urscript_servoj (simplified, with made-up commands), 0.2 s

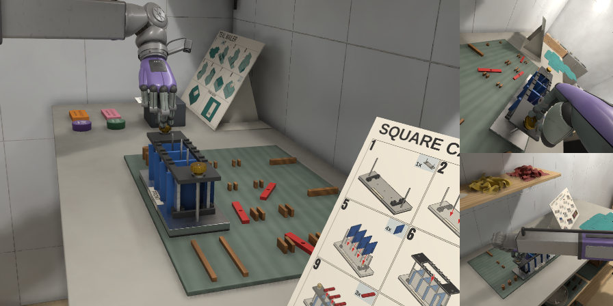R joints -26 86 250 -32 -107 122, 702 211 942, 1 -1 -100, -15 -99 1, 2, tips 2 40 118, 24 54 121, 6 60 121, -8 30 71, -17 31 64. Torso joints 690. Base. Camera 343 -799 1229, 43 84 -32, 90 -44 4
servoj([-0.4605, 1.5031, 0.250, -0.5499, -1.8638, 2.1215])
rq_move(251)
set_thumb([0.002, 0.040, 0.118])
set_index([0.024, 0.054, 0.121])
set_middle([0.006, 0.060, 0.121])
set_ring([-0.008, 0.030, 0.071])
set_little([-0.017, 0.031, 0.064])
set_torso([0.690])
set_base([0.000, 0.000, 0.0000])

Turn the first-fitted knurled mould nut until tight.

servoj([-0.4590, 1.5151, 0.249, -0.5468, -1.8649, 2.0969])
rq_move(255)
set_thumb([0.013, 0.040, 0.120])
set_index([0.024, 0.058, 0.122])
set_middle([0.006, 0.059, 0.121])
set_ring([-0.009, 0.031, 0.074])
set_little([-0.017, 0.032, 0.068])
set_base([0.000, 0.000, 0.0001])
